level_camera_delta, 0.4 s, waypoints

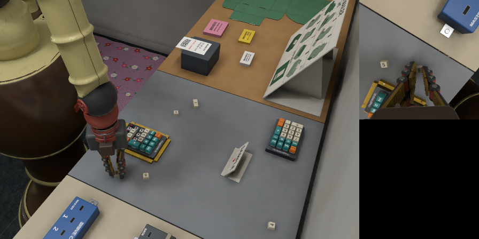R -174 753 499, -1 100 0, -99 0 -11, 14. Base. Camera 779, 0 74 67, 100 0 0

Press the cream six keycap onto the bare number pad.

R507466518500474500496 B500499500
